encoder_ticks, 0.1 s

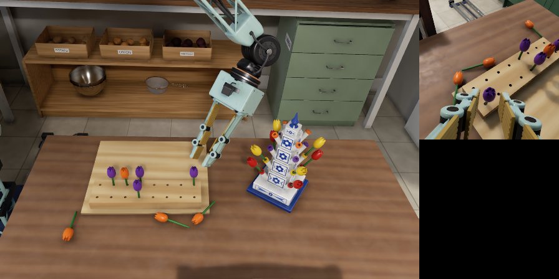R joints 6 68 67 -29 75 -36, 855 -251 138, -46 -42 -79, -70 72 2, 34. Torso joints 268. Base. Camera 792 -1002 870, 8 74 -66, 100 -6 5
2121,2818,2809,1719,2900,1641,34,268,0,0,2048

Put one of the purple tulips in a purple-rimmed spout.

2121,2815,2818,1717,2889,1647,34,268,0,0,2048
